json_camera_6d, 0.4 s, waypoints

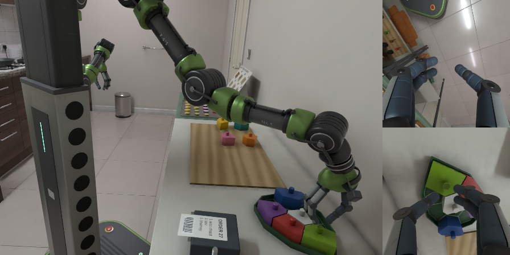R 336 229 661, -18 93 33, -98 -16 -8, 26, tips 0 -22 145, 12 21 146, -12 21 146. L -526 -240 1524, 3 95 31, -89 -12 45, 31, tips 0 25 145, 12 -24 146, -12 -24 146. Base. Camera 1353, 6 -93 -35
{"right": {"position": [0.336, 0.229, 0.661], "rotation": [0.025, 0.340, -0.940, -0.984, -0.158, -0.084], "gripper": 0.026, "thumb": [0.000, -0.022, 0.145], "index": [0.012, 0.021, 0.146], "middle": [-0.012, 0.021, 0.146]}, "left": {"position": [-0.526, -0.240, 1.524], "rotation": [-0.463, 0.290, -0.838, -0.886, -0.117, 0.449], "gripper": 0.031, "thumb": [0.000, 0.025, 0.145], "index": [0.012, -0.024, 0.146], "middle": [-0.012, -0.024, 0.146]}, "base": [0.000, 0.000, 0.000]}

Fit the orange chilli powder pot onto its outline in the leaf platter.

{"right": {"position": [0.327, 0.161, 0.790], "rotation": [0.339, 0.342, -0.876, -0.926, -0.041, -0.375], "gripper": 0.031, "thumb": [0.000, -0.024, 0.146], "index": [0.012, 0.023, 0.147], "middle": [-0.012, 0.024, 0.147]}, "left": {"position": [-0.527, -0.240, 1.525], "rotation": [-0.462, 0.290, -0.838, -0.886, -0.114, 0.449], "gripper": 0.031, "thumb": [0.000, 0.025, 0.145], "index": [0.012, -0.024, 0.146], "middle": [-0.012, -0.024, 0.146]}, "base": [0.000, 0.000, 0.000]}
